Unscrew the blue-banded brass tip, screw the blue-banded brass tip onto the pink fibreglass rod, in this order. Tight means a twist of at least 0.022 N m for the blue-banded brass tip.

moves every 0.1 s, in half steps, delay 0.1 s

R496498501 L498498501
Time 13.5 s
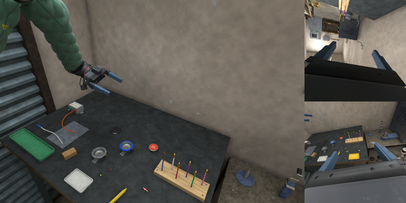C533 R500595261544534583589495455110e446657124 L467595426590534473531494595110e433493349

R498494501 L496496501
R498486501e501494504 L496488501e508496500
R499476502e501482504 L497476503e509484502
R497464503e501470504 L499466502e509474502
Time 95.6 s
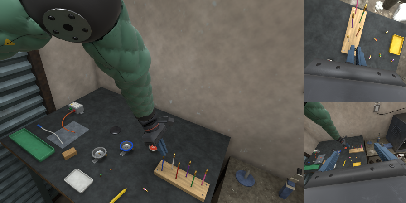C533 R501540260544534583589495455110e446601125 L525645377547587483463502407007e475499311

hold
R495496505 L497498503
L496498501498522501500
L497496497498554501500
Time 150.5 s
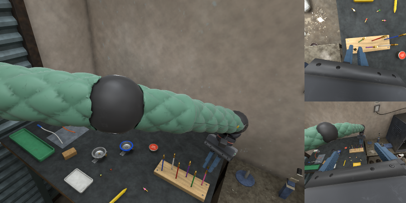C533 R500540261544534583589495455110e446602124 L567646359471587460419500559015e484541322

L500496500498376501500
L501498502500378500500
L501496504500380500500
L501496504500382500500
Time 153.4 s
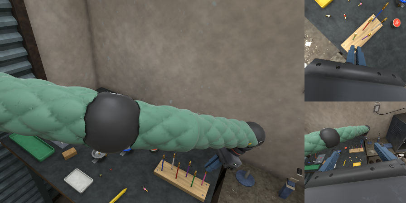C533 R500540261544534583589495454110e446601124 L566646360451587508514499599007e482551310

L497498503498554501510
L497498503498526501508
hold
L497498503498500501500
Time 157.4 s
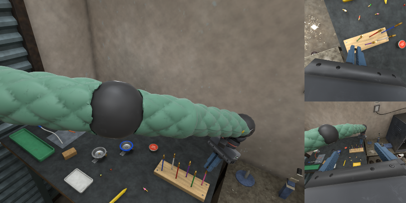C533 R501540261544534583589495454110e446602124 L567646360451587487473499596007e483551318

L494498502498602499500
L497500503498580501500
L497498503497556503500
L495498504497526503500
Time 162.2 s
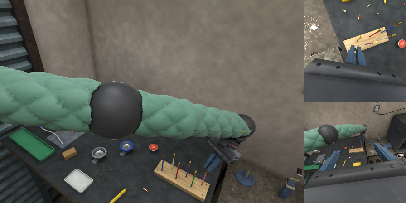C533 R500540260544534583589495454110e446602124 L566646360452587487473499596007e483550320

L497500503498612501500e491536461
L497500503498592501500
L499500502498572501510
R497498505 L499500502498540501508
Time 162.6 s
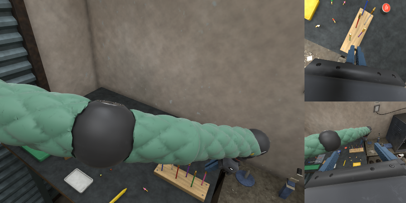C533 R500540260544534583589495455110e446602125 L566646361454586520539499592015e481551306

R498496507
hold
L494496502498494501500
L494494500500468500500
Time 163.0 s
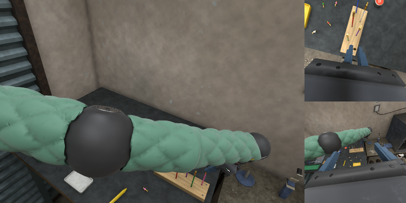C533 R501540261544534583589495454110e446602125 L567647361455586522544500590015e481551304

L494494500499434498500
L494498500499406498500
L496498501498386501500e511520621
L498498499498380501500
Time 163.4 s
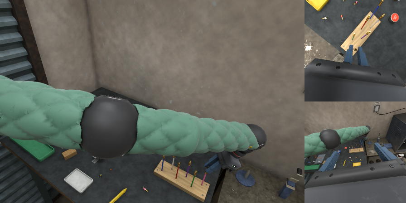C533 R501540261544534583589495454110e446602125 L566647360451587493484499599015e483551319

R496496501 L498492501498376501500
L499492496498374499500
L499494496499376498500
L499496496500376500500e499450496
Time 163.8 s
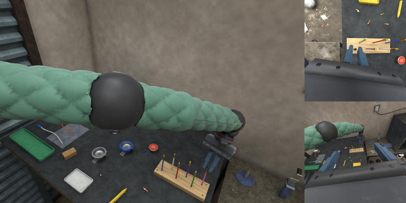C533 R500540261544534583589495455110e446602124 L567647360476587457413500550015e484540321

L502496499498378501500
L503496503498380501500
L499500504500376500500
L501498502500382500500
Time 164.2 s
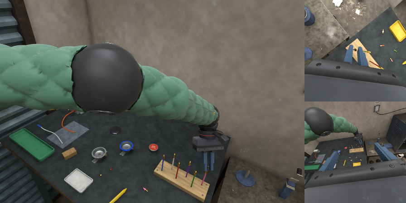C533 R501540261544534583589495455110e445601124 L567647359518586453407500463015e482526312

L499496502500392500500
L497496505500410500500e488470464
L497498505500430500485e490466488
L498496507500462500500
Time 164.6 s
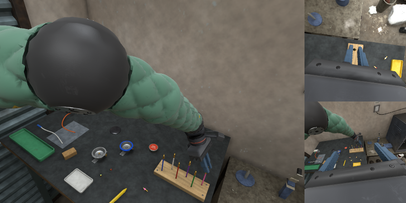C533 R500540260544534583589495455110e446602125 L568646360544586474450500413015e478516303

hold
R497498505
L498498501502506499500
L498498501502534499500
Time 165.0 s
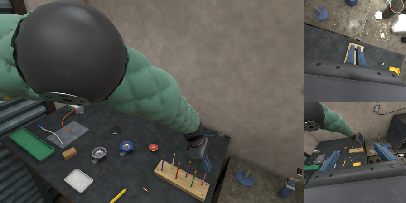C533 R501540261544534583589495454110e446602125 L568646360545586477455500411007e478515302

L498498499502568499500
L496498499500596500500e523552575
L496498499501614498500
L496498499501620498500
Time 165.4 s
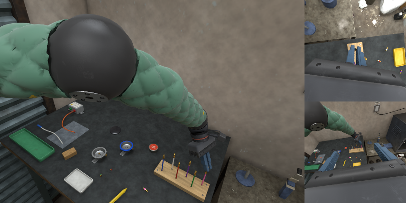C533 R501540261544534583589495454110e446602125 L567646360522587455411499455007e481521314

L496498499501622496500e519612553
L496500499501624496500
L496500499499624496500
L494500502499622496500
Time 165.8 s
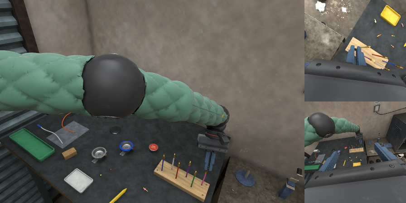C533 R501540261544534583589495454110e446602124 L567646360479586455409499540007e484538322

L494500502499624496500
L494500502499626496500
L494500502498624499500
L494500502498620499500
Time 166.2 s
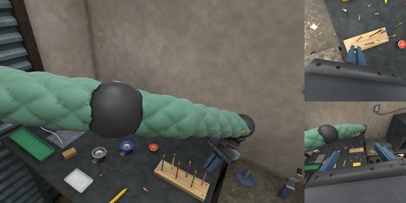C533 R500540261544534583589495454110e446602124 L566646360451587488474499597007e483550320

L497500503498608499500e494532462
L497500503498592501500
L497500503498572501500
L497500503496540501500
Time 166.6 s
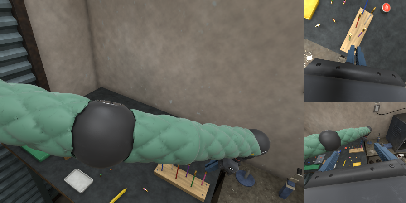C533 R500540260544534583589495455110e446602125 L566646361455587520539499592007e481550306

hold
hold
R497496503
L496496501
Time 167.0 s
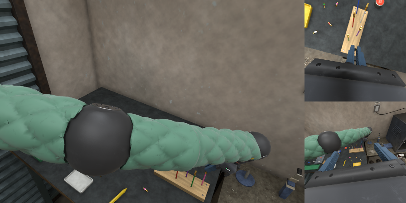C533 R501540261544534583589495454110e446602125 L566646361455587522545500590007e481550304

hold
hold
hold
L494496502
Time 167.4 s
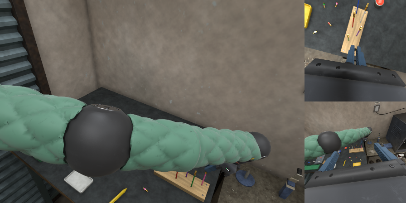C533 R501540261544534583589495454110e446602125 L566646361455587522545500589007e481550304

hold
hold
hold
L494496502500500500510
L494496502500500500508
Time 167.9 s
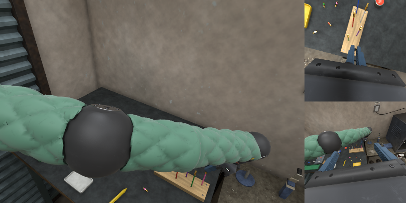C533 R501540261544534583589495454110e446601125 L566646361456587522545500589007e481550303

hold
hold
hold
L498500501500480500500
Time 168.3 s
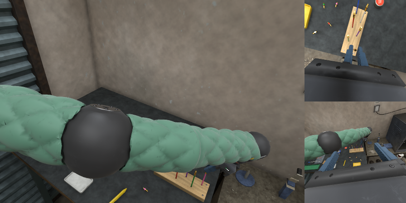C533 R500540261544534583589495455110e446602125 L566646361456587522545500589015e481550303

L498500501500448500500
L496500501498416501500
L496498501498392501500
L496496499498380501500
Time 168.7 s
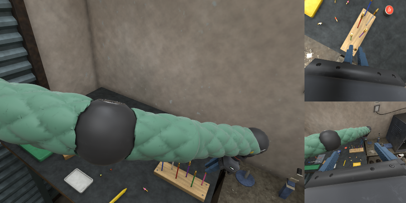C533 R501540261544534583589495454110e446602125 L566647360450587502503500600015e483552317

L498494499500378500500
L496492495500376500500e505470546
L498494494498374499500
L501494498498378499500
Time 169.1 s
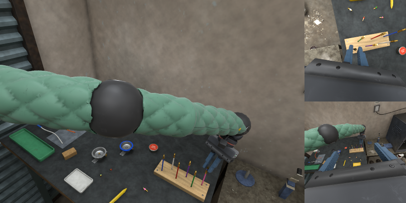C533 R500540261544534583589495455110e446602124 L566647360467587463424499565015e484541322

L502498501500380500500
L502498501500376500500
L501496502500380500500
L499496502500382500500e489460447
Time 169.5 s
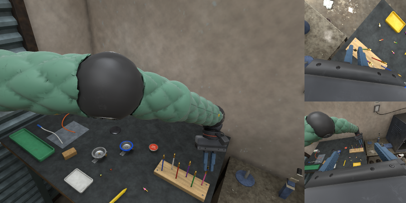C533 R501540261544534583589495455110e446602125 L567647359509587451402500482015e482528313

L499496502500388500500
L499496504500402500500e488470456
L497498505500420500485e490466480
L497498505500450500500
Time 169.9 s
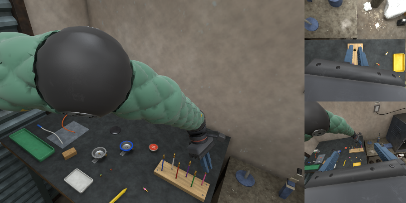C533 R500540260544534583589495455110e446602125 L568646360541586470442500419015e478517303

L497498503500478500500
hold
hold
L498500501500522500500
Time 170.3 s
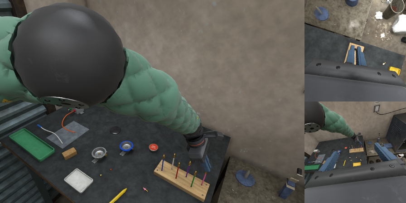C533 R501540261544534583589495454110e446602125 L568646360545586478456500410007e478515302

L498500499500554500500
L498500499500588500500e521548569
L496500499502610499500
L496500499501618498500
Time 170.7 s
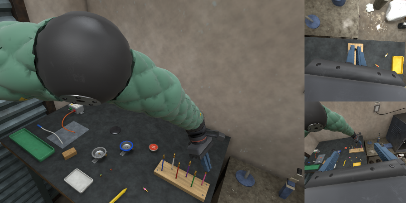C533 R501540261544534583589495454110e446602125 L567646360530587460421499439007e481521312

L496500499501622496500
L496500499501622496500e517614551
L496500499499624496500
L496500499499622496500
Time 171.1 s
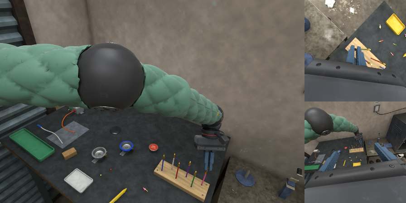C533 R501540261544534583589495454110e446602124 L567646360488586451402499522007e484537321

L494500502499622496500
L494500502499624496500
L494500502499624498500
L494500502499622498500
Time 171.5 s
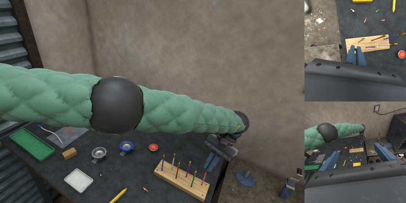C533 R501540261544534583589495454110e446602124 L566646360455587478455499589007e483550321

L495500504498616499500e492536465
L497500503498598501500
L497500503498582501510
L497500503498554501508
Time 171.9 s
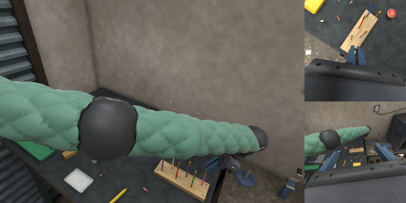C533 R500540260544534583589495455110e446602125 L566646361453587516530499595007e481551306

hold
L497498503498506501500
hold
R494496502 L496494499498480501500
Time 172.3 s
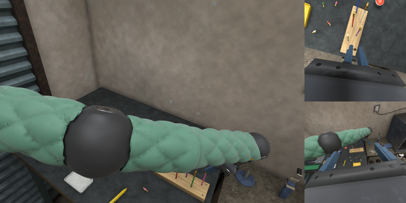C533 R501540261544534583589495454110e446602125 L567647361456587523545500589015e481550304

L495494497500448500500
L494496500500416500500
L494498500498394501500
L494496502498380501500
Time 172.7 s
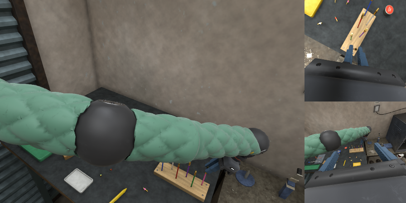C533 R500540261544534583589495454110e446602125 L566647360450587503504499600015e483552317

L498496501498376501500e504490582
L499494496498374501500
R495496497 L499492496498378499500
L499494496499378498500
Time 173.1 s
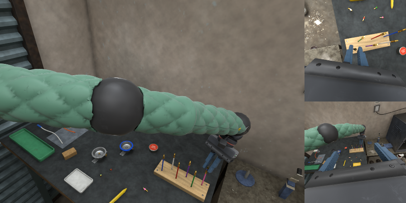C533 R500540261544534583589495455110e445601124 L567647360467587462424500565015e484542322

L502496499500380500500
L502498501498380501500
L502498506500376500500e493454460
L501498502500380500500
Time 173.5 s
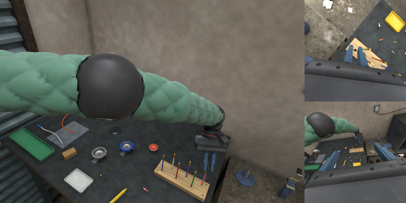C533 R500540260544534583589495455110e445602124 L567647359509586450402500483015e482528313

L499496502500388500500
R497496503 L497496503500402500500e487470454
L497498503500422500485e490466480
L499496504500450500500
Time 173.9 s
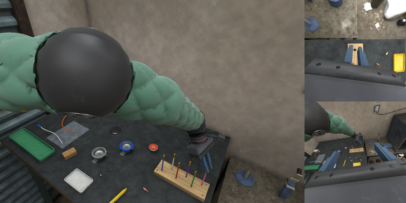C533 R500540260544534583589495455110e446602125 L568647360541586471442500419015e478517303

hold
L497500503501496502500
hold
L496500501500522500500
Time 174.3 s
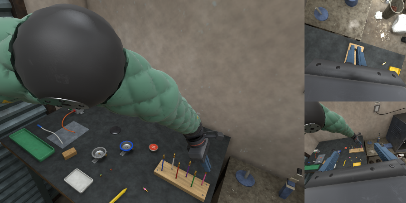C533 R501540261544534583589495454110e446602125 L568646360545586477455500410007e478516302

L496500499500554500500e516530550
L496500499502586499500
L496500499501608498500
L496500499501620498500
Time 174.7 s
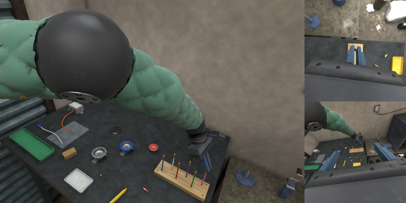C533 R501540261544534583589495454110e446602125 L568646360530587460421499438007e481521313

L494500502501622498500
L494500502501626496500e514614550
L494500502501626496500
L496500501501624496500
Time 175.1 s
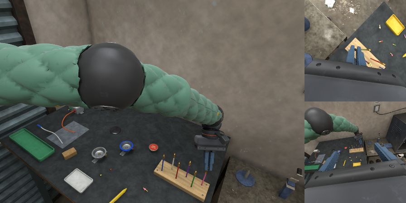C533 R501540261544534583589495454110e445601124 L567646360488586451402499522007e484537321

R495498504 L494502502499622496500
L495502504497622497500
L495502504497622497500
L495502504499620496500
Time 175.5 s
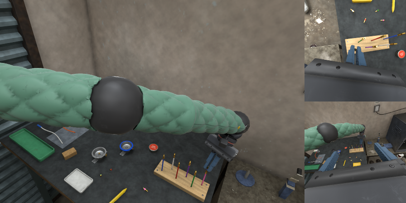C533 R500540261544534583589495454110e445601124 L566646360454586478455499589007e483550322

L497502503499614498500
L497502503498600501500e492524458
L499502502498580501500
L499500502496554501500
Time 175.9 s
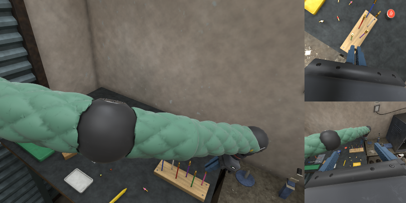C533 R500541260544534583589495455110e446602125 L566646361452586516530499595007e481551307

hold
hold
R497496505 L497500503
L496498501500500500500
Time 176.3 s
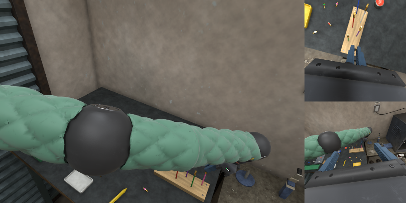C533 R501540261544534583589495455110e446602125 L566646361455586522544500590007e481551305

hold
R496496501
R496496501
hold
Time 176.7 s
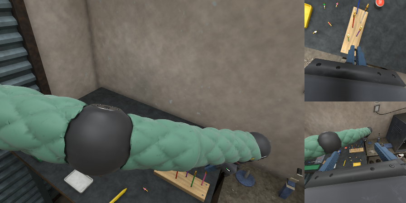C533 R501540261544534583589495454110e446602125 L566646361455586522544500590007e481550305

L494496502500500500500
hold
hold
hold
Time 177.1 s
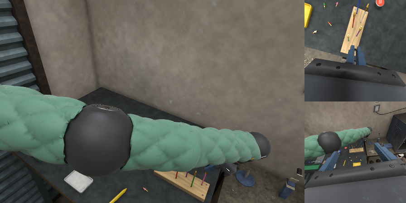C533 R501540261544534583589495455110e446602125 L566646361455586522544500590007e481550304

L494496502500500500510
L494496502500500500508
hold
hold
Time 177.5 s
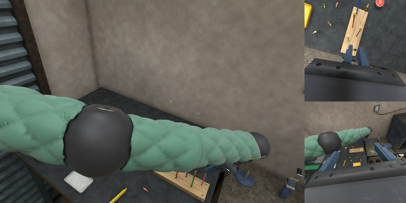C533 R500540261544534583589495455110e446602125 L566646361455586522544500590015e481550303

L499498502500492500500
L498502501499464498500
L498502499498430499500
L496500499498402501500
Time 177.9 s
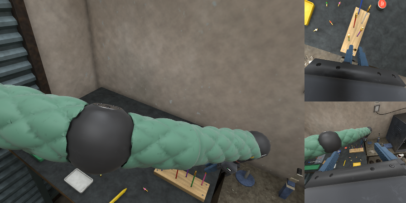C533 R501540261544534583589495455110e446602125 L566647361452587515528499596015e482552311

L496496501498384501500
L497494497498380501500
L498492494499378498500e507478556
L498494494499378498500
